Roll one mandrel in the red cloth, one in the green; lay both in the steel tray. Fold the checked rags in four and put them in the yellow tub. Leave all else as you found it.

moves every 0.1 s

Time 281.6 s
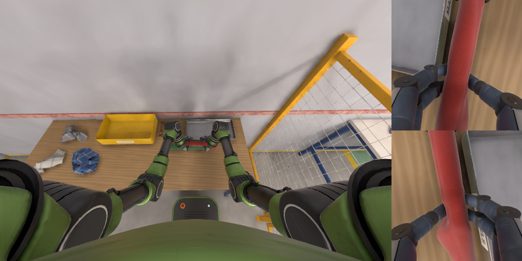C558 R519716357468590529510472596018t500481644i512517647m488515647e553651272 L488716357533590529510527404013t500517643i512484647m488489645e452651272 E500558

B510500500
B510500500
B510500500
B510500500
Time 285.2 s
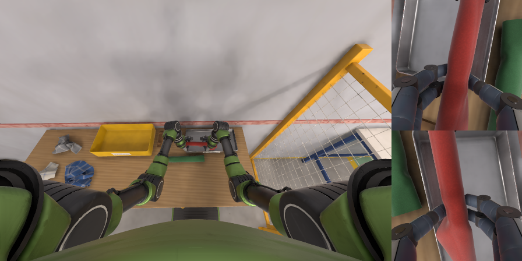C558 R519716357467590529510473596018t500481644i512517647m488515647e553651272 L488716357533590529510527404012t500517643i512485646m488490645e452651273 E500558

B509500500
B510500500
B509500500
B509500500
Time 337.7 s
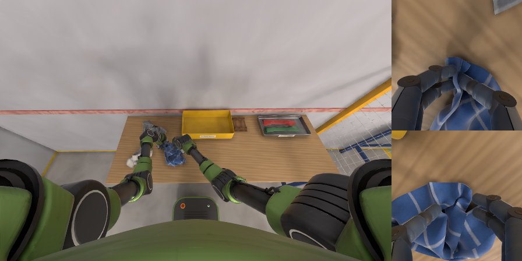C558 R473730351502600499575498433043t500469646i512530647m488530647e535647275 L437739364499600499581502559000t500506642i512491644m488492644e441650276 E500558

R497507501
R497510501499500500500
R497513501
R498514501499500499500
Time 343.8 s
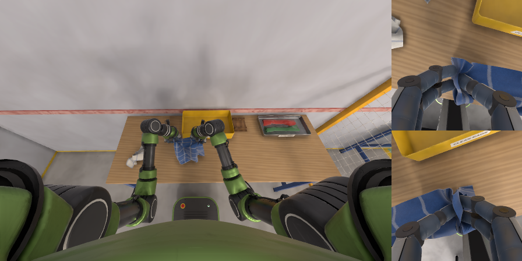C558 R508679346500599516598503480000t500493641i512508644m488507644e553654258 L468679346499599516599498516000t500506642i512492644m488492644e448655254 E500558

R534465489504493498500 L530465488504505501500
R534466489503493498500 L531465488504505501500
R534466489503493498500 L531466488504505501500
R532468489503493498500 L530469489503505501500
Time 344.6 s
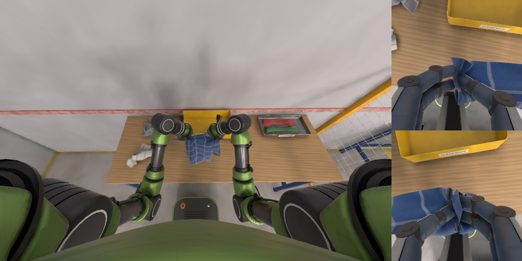C558 R528659340499597524600502496000t500493641i512508644m488507644e556654256 L488658340500597524600499504000t500506642i512492644m488492644e451654258 E500558

hold
hold
hold
hold
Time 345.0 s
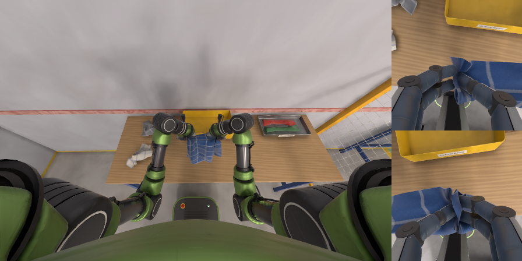C558 R529657339499597524600501498000t500493641i512508644m488507644e556654256 L489657339500597524600499504000t500506642i512492644m488492644e451654258 E500558

R501500499
hold
hold
Rm500484492
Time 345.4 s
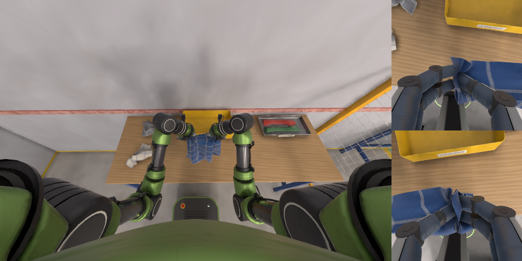C558 R529657339499597524600501497000t500493641i512508644m488507644e556654256 L489657339500597524600499504000t500506642i512492644m488492644e451654258 E500558

hold
hold
hold
hold
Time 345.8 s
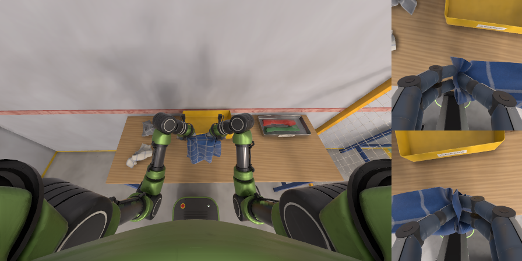C558 R529657339499597524600501497000t500493641i512508644m488507644e556654256 L489657339500597524600499504000t500506642i512492644m488492644e451654258 E500558

hold
hold
hold
hold
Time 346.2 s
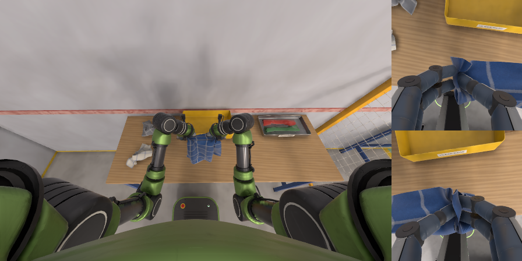C558 R529657339499597524600501497000t500493641i512508644m488507644e556654256 L489657339500597524600499504000t500506642i512492644m488492644e451654258 E500558

hold
hold
hold
hold
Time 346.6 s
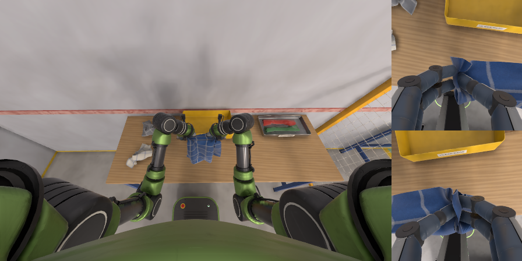C558 R529657339499597524600501497000t500493641i512508644m488507644e556654256 L489657339500597524600499504000t500506642i512492644m488492644e451654258 E500558

hold
hold
hold
R500500499 L498500499
R498500493499501499500 L496500493
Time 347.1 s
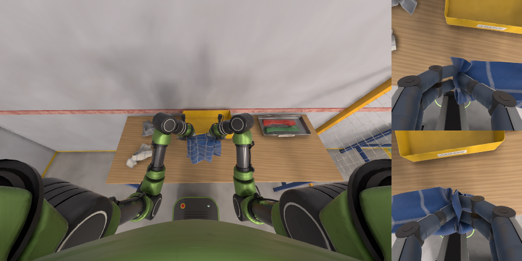C558 R529657339499597524600501497000t500493641i512508644m488507644e556654256 L489657339500597524600499504000t500506642i512492644m488492644e451654258 E500558

R495500486498501499500 L493500486498500501500
R491501476497500499500 L490501476497500501500
R489501468496500499500 L487501468496499501500
R487501461495500499500 L486501462495499501500
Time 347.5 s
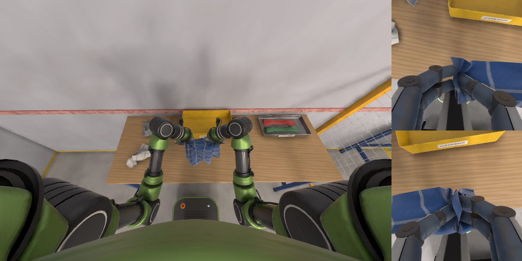C558 R526657331500598521600500497000t500493641i512508644m488507644e556655252 L486657331500598521600500504000t500506642i512492644m488492644e449655253 E500558

R488502458494501499500 L486502458494499501500
R490503458493501499500 L488503458493500501500
R493504459493500499500 L491505459493500501500
R496509461493500500500 L495509461493500501500
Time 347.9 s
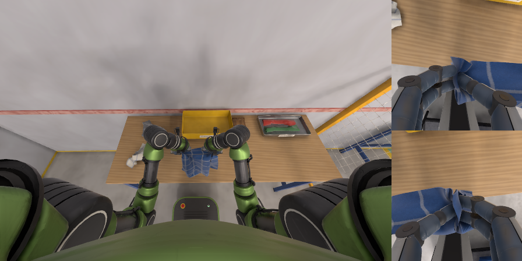C558 R523658317502599514600499497000t500493641i512508644m488507644e558655244 L483658317499599514600501504000t500506642i512492644m488492644e447655244 E500558

R499514463494500500500 L497514463494500501500
R500521466494501500500 L499521466494500501500
R500525470495501500500 L499525470495500500500
R500525476496501500500 L499525476496500500500
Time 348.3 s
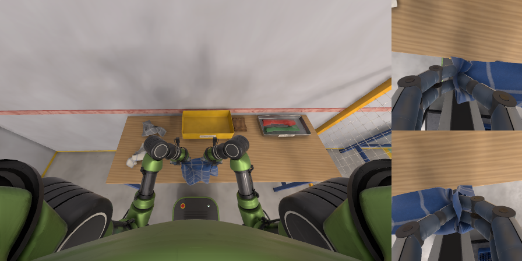C558 R523665306501600507600499497000t500493641i512508644m488507644e562654232 L483665306498600508600501504000t500506642i512492644m488492644e442654232 E500558

R501522483497500500500 L499522483497500500500
R501518494 L499518495
R500516506498500499500 L499516507498500500500
R500519517 L498519518
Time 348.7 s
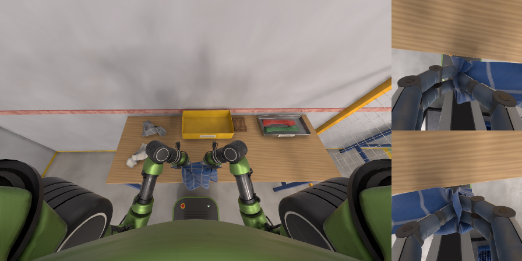C558 R523671305502600505600499497000t500493641i512508644m488507644e564653227 L483671305499600505600501504000t500506642i512492644m488492644e440653228 E500558

R500523526 L499523526
R501528531499500500500 L499528531499499501500
R501531534499500500500 L499531534499499501500
R501532535499500500500 L499532535499500500500
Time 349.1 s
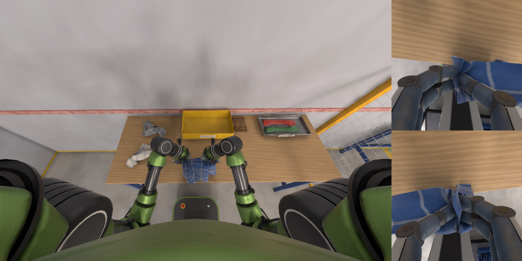C558 R523681315502600503600499498000t500493641i512508644m488507644e561654233 L483681315498600504600502504000t500506642i512492644m488492644e443654233 E500558

R500533536499501500500 L498533536499500500500
R500533536499501500500 L498533536499500500500
R500534536 L498534536499500500500
R501534536499500500500 L498534536
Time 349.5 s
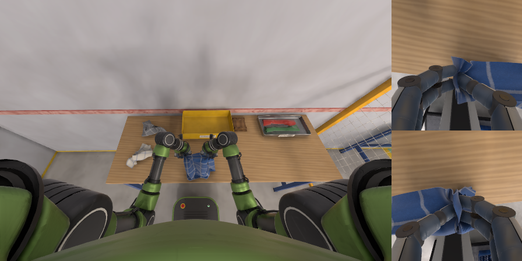C558 R523692327501600502600499497000t500493641i512508644m488507644e558655242 L483692327499600502600501504000t500506642i512492644m488492644e446655242 E500558

R501534535 L499535536
R501534534 L499535535
R500535534 L498535535500499501500
R500535534500501499500 L498534534
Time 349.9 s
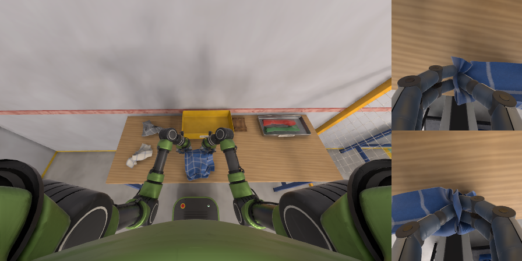C558 R522704339501600501600499497000t500493641i512508644m488507644e556655252 L483704339498600501600502504000t500506642i512492644m488492644e448655252 E500558

R501535534 L498534534500500500500
R501535534 L498535534500500500500
R501535534500500500500 L498535534
R500535534 L498535534500500500500
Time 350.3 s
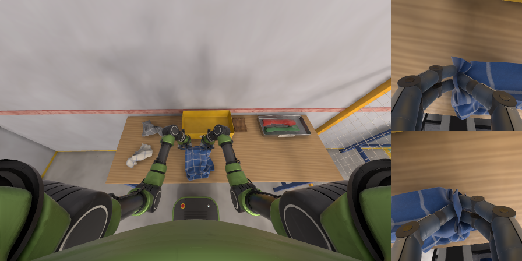C558 R522716351501600500600499497000t500493641i512508644m488507644e554653264 L483716351498600500600502504000t500506642i512492644m488492644e450653263 E500558

R501535534 L499535534
R501536533 L499536534
R501535533 L498536533
R500533530 L498533530
